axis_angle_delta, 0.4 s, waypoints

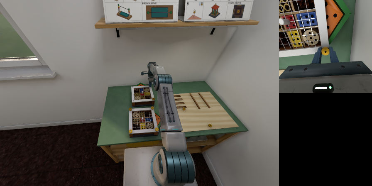R 768 -23 94, 0 1 -100, 100 -1 0, 23. Base. Camera 4 144 772, 69 -5 -72, -7 -100 0

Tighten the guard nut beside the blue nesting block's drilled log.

position: 0.0 -0.1 -0.1; rotation: -0.01 0.01 -1.00 48.6; gripper: 1.3
base: 0.0 0.0 0.0
